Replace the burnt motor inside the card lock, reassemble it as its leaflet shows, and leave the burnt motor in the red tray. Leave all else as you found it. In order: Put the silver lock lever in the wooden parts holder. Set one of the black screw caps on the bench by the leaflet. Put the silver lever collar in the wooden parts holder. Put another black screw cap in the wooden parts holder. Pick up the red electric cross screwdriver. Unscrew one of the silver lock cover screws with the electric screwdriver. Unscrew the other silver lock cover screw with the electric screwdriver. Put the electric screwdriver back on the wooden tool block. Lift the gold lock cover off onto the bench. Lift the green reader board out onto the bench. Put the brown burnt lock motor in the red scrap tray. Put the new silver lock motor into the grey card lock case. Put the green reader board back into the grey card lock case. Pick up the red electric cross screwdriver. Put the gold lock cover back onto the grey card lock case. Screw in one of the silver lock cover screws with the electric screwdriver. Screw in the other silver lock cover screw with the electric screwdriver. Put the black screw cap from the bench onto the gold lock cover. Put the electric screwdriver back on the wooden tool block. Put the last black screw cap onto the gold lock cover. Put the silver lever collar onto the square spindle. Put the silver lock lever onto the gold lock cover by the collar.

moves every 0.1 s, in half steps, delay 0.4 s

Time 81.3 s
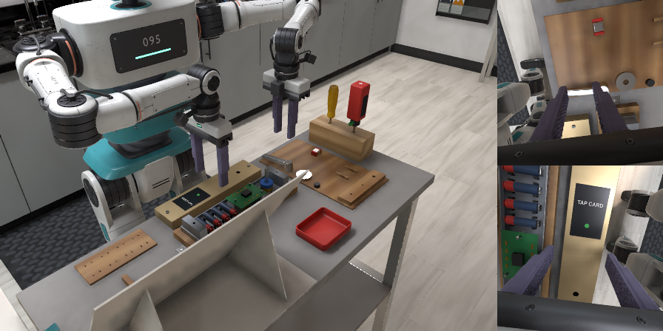C534 R477655472500600500430500571062e422586422 L524649514500600500571500429039e545577586

R535524478
R512528491
R502520499
hold
R500500500
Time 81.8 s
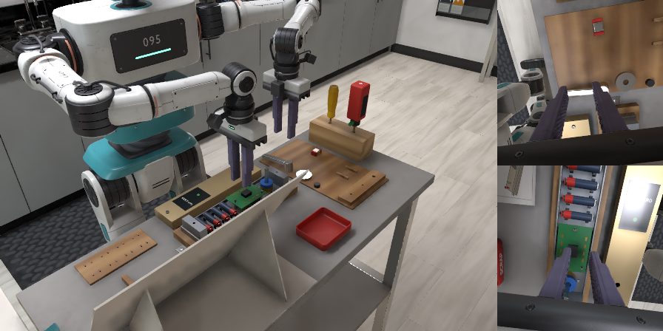C534 R496654461499600500430499571030e429586427 L524650514500600500571500429039e545577586

hold
R500502500
R500508500
R500516500
R500520500
